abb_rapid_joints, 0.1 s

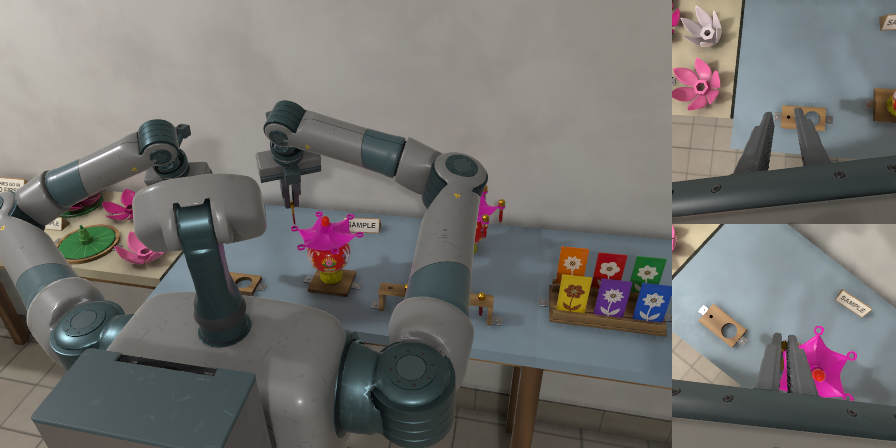R joints 98 6 -75 92 -103 92 57, 631 127 232, 36 20 -91, 49 -87 0, 8. L joints 94 59 -69 125 -99 103 73, 567 330 220, 41 7 -91, 18 -98 0, 30. Torso joints 575. Base. Camera -435 -322 928, 79 26 -56, 26 -96 -8
T_ROB_R: MoveAbsJ [97.7,5.6,-74.9,92.5,-102.7,92.2,56.6], vmax, fine, tool0;
T_ROB_R: g_MoveTo 8.5;
T_ROB_L: MoveAbsJ [94.2,59.3,-68.7,125.1,-98.5,102.5,72.6], vmax, fine, tool0;
T_ROB_L: g_MoveTo 29.8;
Set_torso [574.8];
Set_base [0.0,0.0,0.0];

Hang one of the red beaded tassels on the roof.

T_ROB_R: MoveAbsJ [96.6,5.6,-75.7,93.5,-103.7,91.6,57.5], vmax, fine, tool0;
T_ROB_R: g_MoveTo 6.1;
